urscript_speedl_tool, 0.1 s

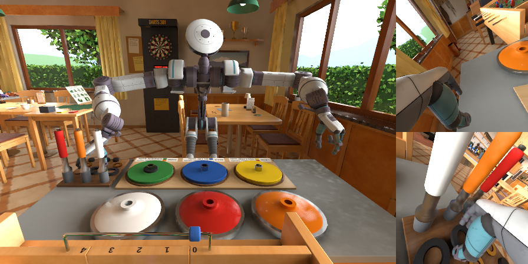R -525 466 870, 0 100 0, -81 0 -59, 59, tips 22 18 153, 30 96 154, 5 98 154. L 618 333 842, 0 100 1, -35 -1 94, 35, tips 21 -20 153, 21 -96 155, 8 -54 93. Base. Camera 505, 0 29 96, 100 -1 0

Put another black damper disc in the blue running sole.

speedl(in_tool([-0.015, -0.021, -0.115, 0.00, 0.00, 0.00]), a=5) # right
rq_move(160) # right
set_thumb([-0.004, -0.012, 0.002]) # right
set_index([0.000, 0.012, 0.000]) # right
set_middle([0.006, 0.012, 0.000]) # right
speedl(in_tool([0.000, 0.000, 0.000, 0.00, 0.00, 0.00]), a=5) # left
rq_move(180) # left
set_thumb([0.000, 0.000, 0.000]) # left
set_index([0.000, 0.000, 0.000]) # left
set_middle([0.000, 0.000, 0.000]) # left
set_base([0.000, 0.000, 0.00])
